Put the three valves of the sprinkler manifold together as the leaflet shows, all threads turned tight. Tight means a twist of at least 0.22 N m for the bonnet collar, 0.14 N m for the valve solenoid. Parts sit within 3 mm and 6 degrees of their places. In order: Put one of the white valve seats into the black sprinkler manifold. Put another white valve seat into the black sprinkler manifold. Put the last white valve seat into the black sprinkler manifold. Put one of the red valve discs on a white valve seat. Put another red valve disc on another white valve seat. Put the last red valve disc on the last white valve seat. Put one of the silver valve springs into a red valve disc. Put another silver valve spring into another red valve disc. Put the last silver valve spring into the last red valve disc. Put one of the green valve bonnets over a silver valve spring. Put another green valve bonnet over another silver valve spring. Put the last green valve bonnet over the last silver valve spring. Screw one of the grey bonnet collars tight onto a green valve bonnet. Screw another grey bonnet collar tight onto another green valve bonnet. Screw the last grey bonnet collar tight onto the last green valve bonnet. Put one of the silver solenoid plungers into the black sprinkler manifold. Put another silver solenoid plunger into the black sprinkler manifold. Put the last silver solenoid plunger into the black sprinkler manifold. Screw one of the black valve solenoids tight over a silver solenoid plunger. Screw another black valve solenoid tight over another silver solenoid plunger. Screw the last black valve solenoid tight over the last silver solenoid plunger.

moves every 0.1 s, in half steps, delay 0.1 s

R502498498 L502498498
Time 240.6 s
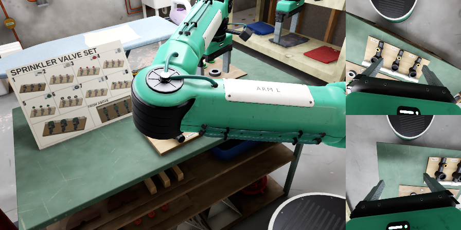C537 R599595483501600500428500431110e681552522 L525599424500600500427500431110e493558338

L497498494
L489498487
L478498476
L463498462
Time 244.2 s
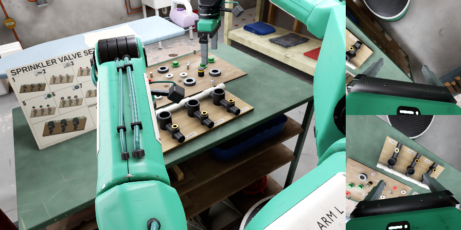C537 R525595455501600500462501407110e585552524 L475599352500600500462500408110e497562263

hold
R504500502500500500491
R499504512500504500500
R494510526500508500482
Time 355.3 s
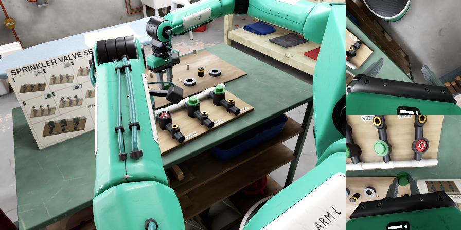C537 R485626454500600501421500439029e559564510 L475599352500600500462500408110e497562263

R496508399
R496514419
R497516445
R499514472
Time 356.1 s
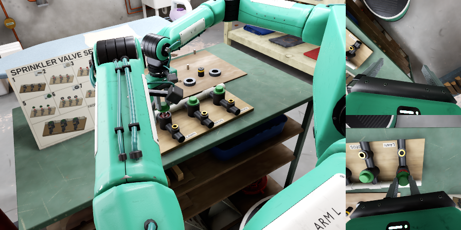C537 R483630434500600500421500438029e549566500 L475599352500600500462500408110e497562263

hold
hold
R502498504
R504498504
hold
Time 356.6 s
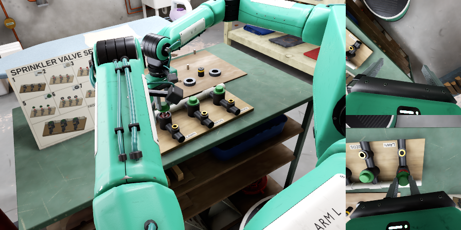C537 R483630435500600500421500438029e549566500 L475599351500600500462500408110e497562263

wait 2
R502500502
R502506502
R502510500
R502510500
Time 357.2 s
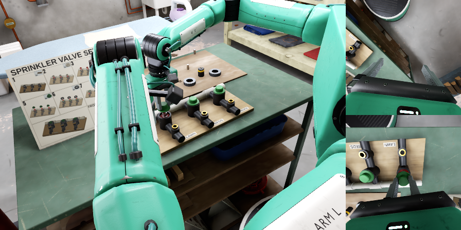C537 R483630435500600500421500438029e549566500 L475599351500600500462500408110e497562263

R502508500
R502508500
R502508502
R504510502
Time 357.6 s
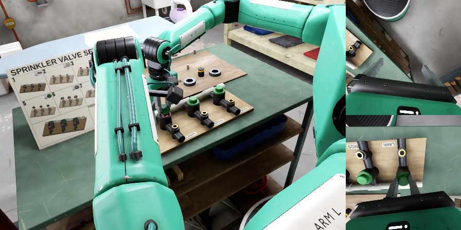C537 R483633435500600500421500438029e549568500 L475599351500600500462500408110e497562263

R504510500
R502508500
R502508500
R502510500
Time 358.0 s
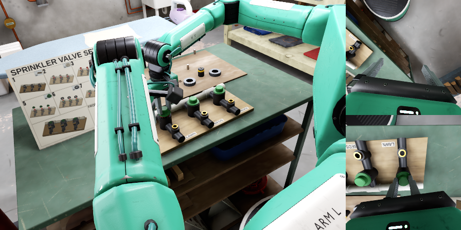C537 R483635435500600500421500438029e549569500 L475599351500600500462500408110e497562263

R502508502
R502502502
R502498500500500500510
hold
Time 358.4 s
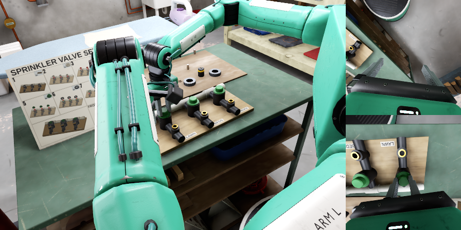C537 R483637435500600500421500438029e549570500 L475599351500600500462500408110e497562263

hold
R504498502
hold
hold
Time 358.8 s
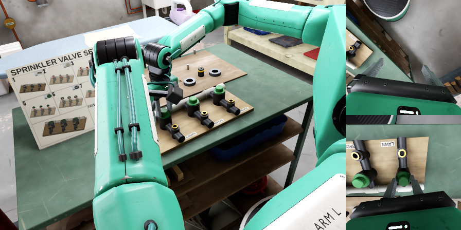C537 R483637435500600500421500438039e549570500 L475599351500600500462500408110e497562263

hold
R502486502
R505474509
R511464527
R518460548498500500507
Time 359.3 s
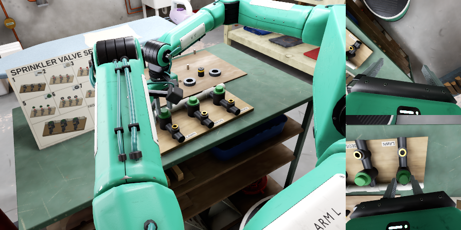C537 R484633436500600501421500438039e551568502 L475599351500600500462500408110e497562263

R525466575
R533482596500500500512
R538496608e569496559
R540504612500500500509
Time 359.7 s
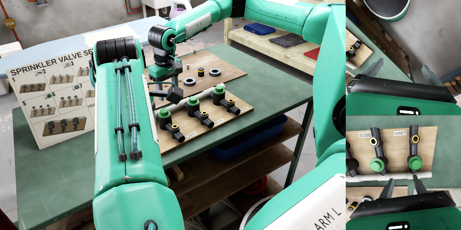C537 R489628451500600500421500438054e560566511 L475599352500600500462500408110e497562263

R538512612
R538520612500500500509
R538526612
R538530612
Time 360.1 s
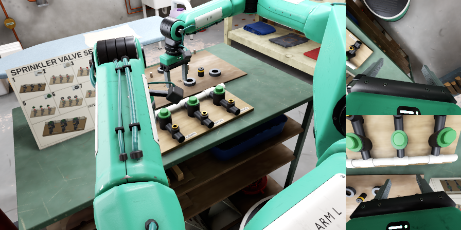C537 R497631475500600499421499438072e577568523 L475599352500600500462500408110e497562263

R538532610e562512528
R536530606502500500500
R533526596
R528524583502500500503
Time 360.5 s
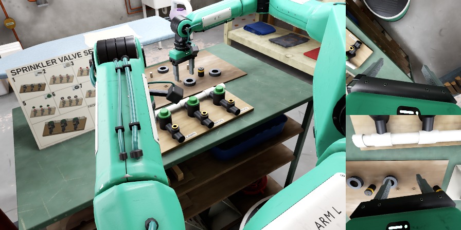C537 R505638499500600499421499438072e592571530 L475599352500600500462500408110e497562263

R521516558
R513508535
R507502515
hold
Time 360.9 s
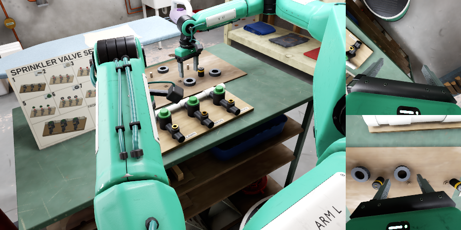C537 R509642513500600500421500438075e600573532 L475599352500600500462500408110e497562263

hold
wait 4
R500498498
R500498496
hold
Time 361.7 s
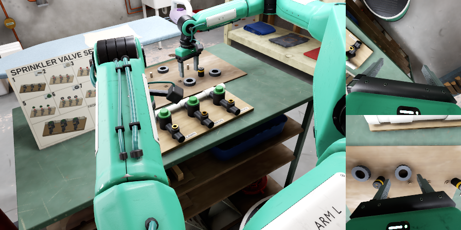C537 R510642514500600500421500438075e600573532 L475599352500600500462500408110e497562263

hold
hold
R502502500
R502508500
R502516498
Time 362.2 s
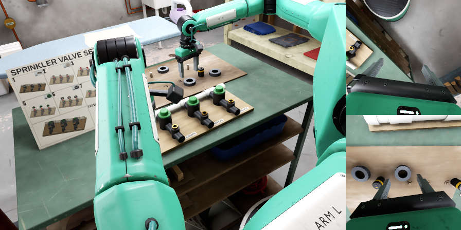C537 R509642513500600500421500438075e600573532 L475599352500600500462500408110e497562263

R502522498
R502528498
R502532498
R502532498
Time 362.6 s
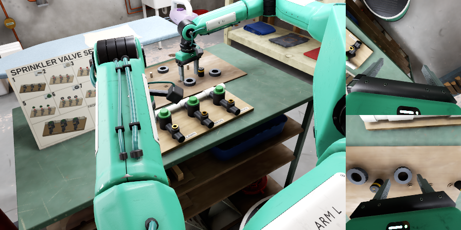C537 R510647513500600500421500438075e600575532 L475599352500600500462500408110e497562263

R502528498
R502518500e488504497
R502510500e490500497
hold
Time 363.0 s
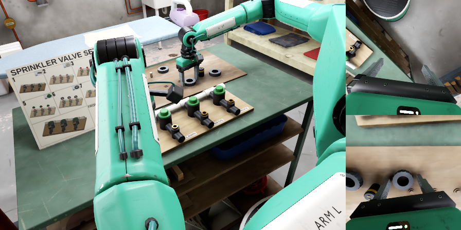C537 R510654513500600500421500438075e599577532 L475599352500600500462500408110e497562263

hold
hold
R500498498500500500472
hold
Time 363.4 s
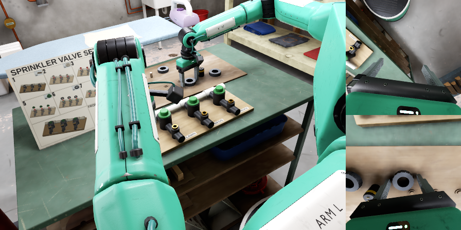C537 R510654513500600500421500438075e599577532 L475599352500600500462500408110e497561262

hold
hold
hold
hold
R502484500500494500500
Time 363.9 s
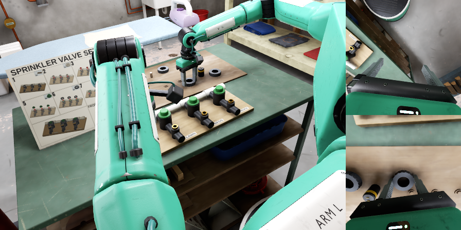C537 R510654513500600500421500438055e598577532 L475599352500600500462500408110e497561263

R502470500500486500500
R505448494500474500500
R509430487500462500500
R519422472500452500500
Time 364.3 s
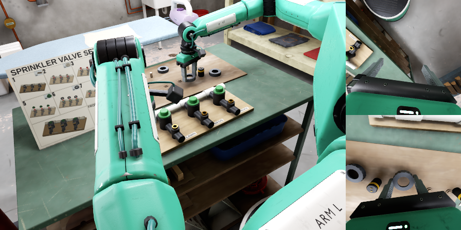C537 R510646512500600500432500427055e600575532 L475599352500600500462500408110e497561263

R530426455500446500500
R540440434500444498500
R550456418500444498500
R555470411500442500500e510484501
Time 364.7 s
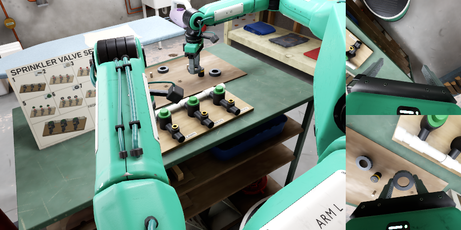C537 R517632501500600500467500406055e604570533 L475599352500600500462500408110e497561263

R557478407500442500500
R559488403500442498500
R557496405500444498500
R550504416500450498500
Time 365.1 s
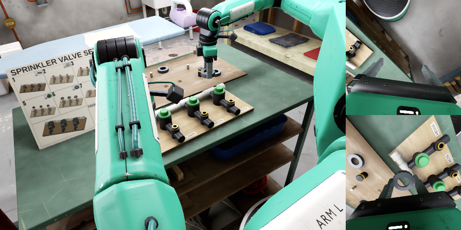C537 R531628478500600501515501401055e605568533 L475599352500600500462500408110e497561263

R543512432498458500500
R528514454498470500500
R517512473500480500500
R509508489
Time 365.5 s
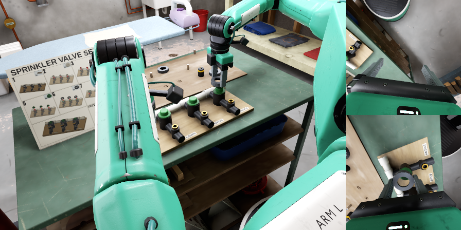C537 R537630468500600500538500407055e603569533 L475599352500600500462500408110e497561263

R504502496
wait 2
R500500500
R500504500
R502508500e498500500
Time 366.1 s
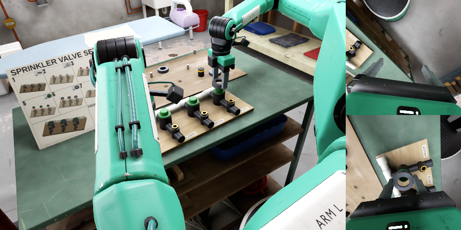C537 R537631467500600500540500408055e602570533 L475599352500600500462500408110e497561263

R502508500e498500500
R502508498e494500497
R502510498
R500508500
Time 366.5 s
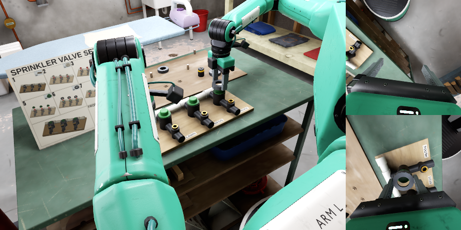C537 R537633467500600500540500408055e602570533 L475599352500600500462500408110e497561263

R502508500
R502508500
R502508500
R502508498
